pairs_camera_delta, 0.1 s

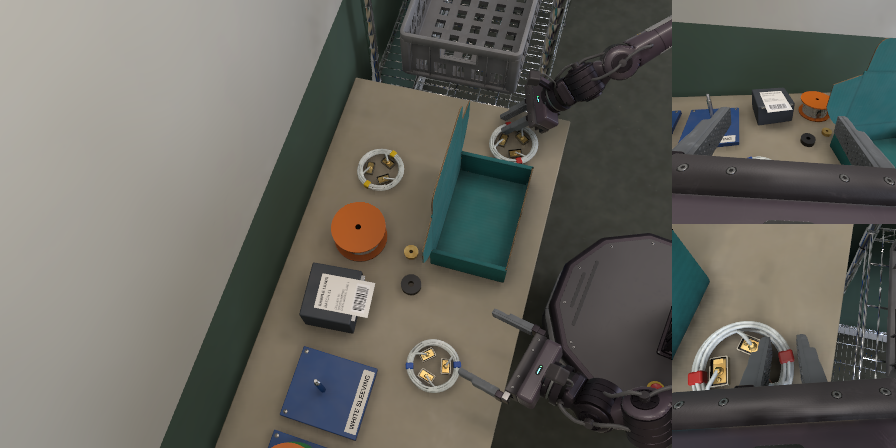R 397 -235 1604, -60 30 74, 2 -92 39, 26. L 255 209 1201, -79 -38 48, 54 -80 25, 110. Base. Camera 1441, -14 -40 -91

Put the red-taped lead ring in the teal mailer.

R: position x=+1 y=+4 z=+5 rotation rx=-0.1 ry=+0.1 rz=+0.0 | L: position x=+1 y=+0 z=+0 rotation rx=+0.0 ry=-0.1 rz=+0.0
